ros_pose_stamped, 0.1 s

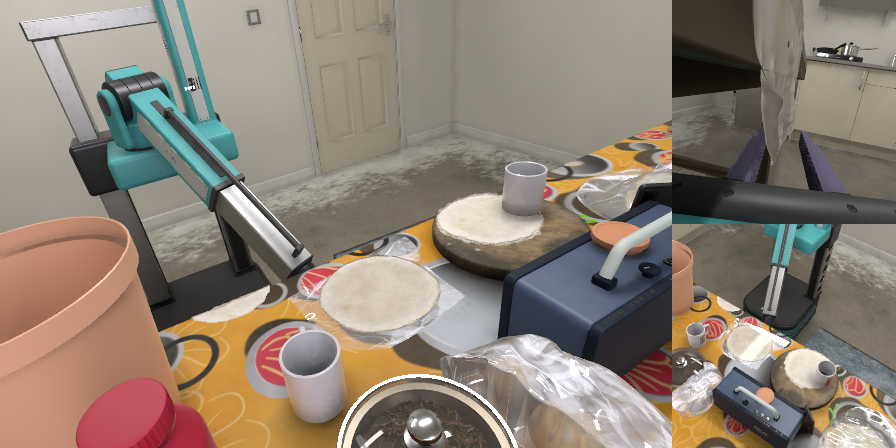R 667 -22 595, 17 -98 -4, -99 -17 0, 47. Camera 1330 -21 1246, -79 35 -50, 47 87 -12
pose: {position: {x: 0.6666, y: -0.0219, z: 0.5949}, orientation: {x: 0.553, y: -0.464, z: 0.529, w: 0.446}}
gripper: {position: 0.0466}

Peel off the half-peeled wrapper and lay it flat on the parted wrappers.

pose: {position: {x: 0.6672, y: -0.0225, z: 0.6027}, orientation: {x: 0.550, y: -0.464, z: 0.533, w: 0.446}}
gripper: {position: 0.0416}
